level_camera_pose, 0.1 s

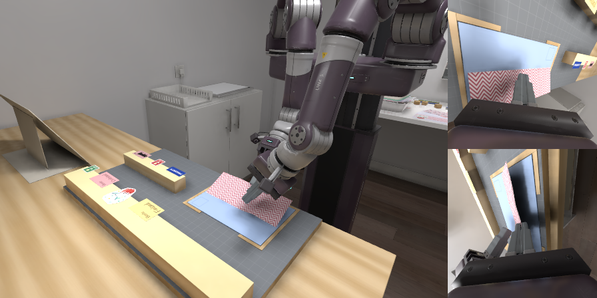R 96 379 610, -49 66 -57, 43 75 50, 1. L 69 374 536, -45 84 31, -64 -54 54, 0. Base. Camera 438, 1 42 91, 100 -2 0
R524595403451566443543575550001 L517593384455584531436446554000 B500500500

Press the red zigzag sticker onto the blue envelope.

R524598403451566443543575550000 L515596388455584532436445554000
